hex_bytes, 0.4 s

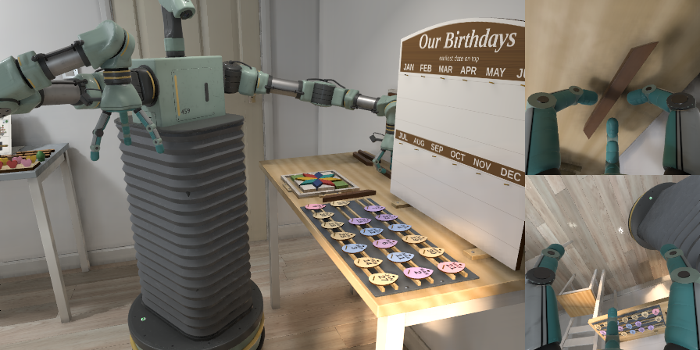R -329 209 892, 0 100 0, 66 0 75, 142, tips 0 -82 147, 71 41 147, -71 41 147. L 466 449 1363, 0 100 0, 35 0 93, 45, tips 0 31 133, 26 -16 133, -26 -15 133. Base. Camera 468, -1 31 95, 100 4 0

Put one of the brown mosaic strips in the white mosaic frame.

8008008008008008000008008008008008008008008008007FC802852800800800AE6800800800800800800800800800800800800
